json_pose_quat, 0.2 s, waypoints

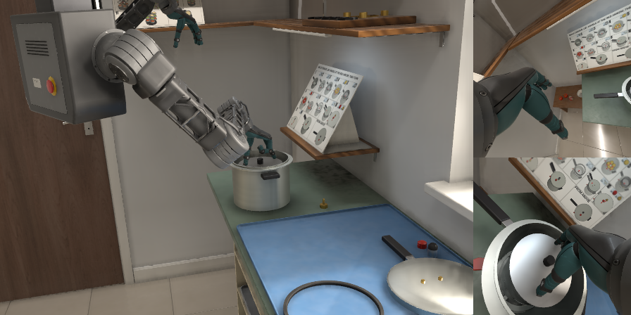R 589 -94 162, -1 -5 -100, 96 -26 1, 72, tips 15 -12 123, 15 106 124, 6 43 74, -10 40 66. L 579 264 563, 0 0 -100, -100 0 0, 96, tips 15 12 123, 21 -106 124, 4 -106 125, -13 -107 122. Base. Camera -531 -1239 687, 63 71 -31, 74 -67 -6
{"right": {"position": [0.589, -0.094, 0.162], "rotation": [0.018, 0.795, 0.606, -0.018], "gripper": 0.072, "thumb": [0.015, -0.012, 0.123], "index": [0.015, 0.106, 0.124], "middle": [0.006, 0.043, 0.074], "ring": [-0.010, 0.040, 0.066]}, "left": {"position": [0.579, 0.264, 0.563], "rotation": [0.000, 0.707, -0.707, 0.000], "gripper": 0.096, "thumb": [0.015, 0.012, 0.123], "index": [0.021, -0.106, 0.124], "middle": [0.004, -0.106, 0.125], "ring": [-0.013, -0.107, 0.122]}, "base": [0.000, 0.000, 0.000]}

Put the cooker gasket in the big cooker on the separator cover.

{"right": {"position": [0.588, -0.096, 0.182], "gripper": 0.055, "thumb": [0.015, 0.003, 0.124], "index": [0.015, 0.096, 0.126]}, "left": {"position": [0.579, 0.264, 0.562]}}
